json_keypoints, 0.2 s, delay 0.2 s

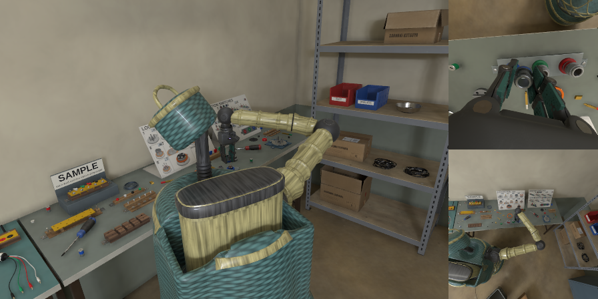R 606 -338 96, -1 1 -100, 0 100 1, 31. Base. Camera -663 253 735, 84 -38 -39, -43 -90 -6
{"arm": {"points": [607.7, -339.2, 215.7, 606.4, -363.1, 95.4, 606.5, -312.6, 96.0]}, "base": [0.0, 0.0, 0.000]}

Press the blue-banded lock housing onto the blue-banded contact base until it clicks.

{"arm": {"points": [614.0, -361.0, 190.5, 613.0, -380.7, 70.5, 613.1, -340.9, 70.6]}, "base": [-0.1, 0.0, 0.000]}
